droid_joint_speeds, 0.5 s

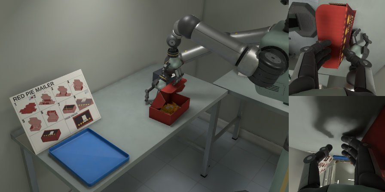R joints 73 6 -117 37 -21 30 -34, 721 17 36, 20 61 -77, -98 13 -15, 23, tips 0 -21 145, 23 20 147, 0 20 147, -23 20 147. L joints 108 2 -122 75 -64 27 -17, 587 9 219, -3 -1 -100, 100 0 -3, 31, tips 0 25 145, 23 -24 147, 0 -24 147, -23 -24 146. Torso joints 815. Base. Camera -133 1375 1051, 47 -71 -52, -83 -56 2

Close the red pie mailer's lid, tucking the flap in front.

[0.01, 0.03, 0.01, 0.06, 0.00, -0.03, 0.00, 0.81, 0.000, 0.000, 0.000, 0.000, 0.000, 0.000, 0.000, 0.000, 0.000, 0.000, 0.000, 0.000, -0.09, 0.12, 0.02, 0.41, 0.15, -0.57, 0.28, 0.76, 0.000, 0.000, 0.000, 0.000, 0.000, 0.000, 0.000, 0.000, 0.000, 0.000, 0.000, 0.000, 0.000, 0.000, 0.000, 0.000]
